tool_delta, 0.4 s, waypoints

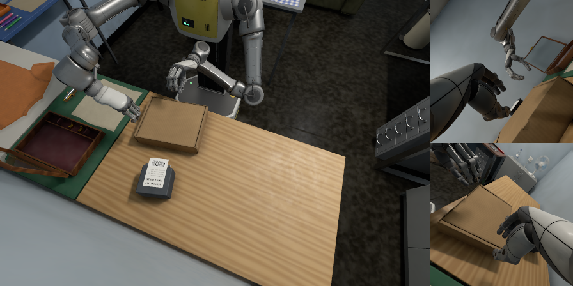R -338 670 446, 0 100 0, 95 0 -30, 36, tips 14 25 134, 25 77 135, 6 76 135, -11 77 131. L -166 677 577, -21 52 -83, 46 80 39, 37, tips 14 -24 134, 25 -77 136, 7 -77 135, -12 -78 131. Base. Camera 812, 1 90 43, 100 -1 0

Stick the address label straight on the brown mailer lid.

R500500500500500500501t500500500i500500500m500500500r500500500 L478473539498508552499t500499500i500500500m500500500r500501500 B500500500
